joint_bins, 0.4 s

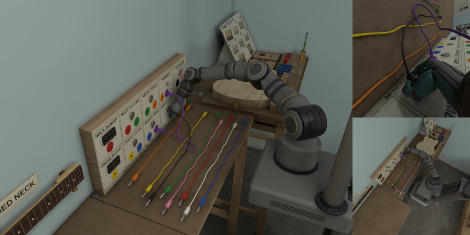R joints 48 73 50 54 -17 55 -128, 622 -174 34, 50 -21 -84, -3 97 -26, 2, tips 18 28 89, 16 47 93, 5 37 53. Torso joints 588. Base. Camera 65 917 797, 37 -76 -53, -90 -43 -2

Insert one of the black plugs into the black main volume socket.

137 120 129 147 129 121 129 2 128 108 141 124 147 145 128 128 128 128 128 128 128
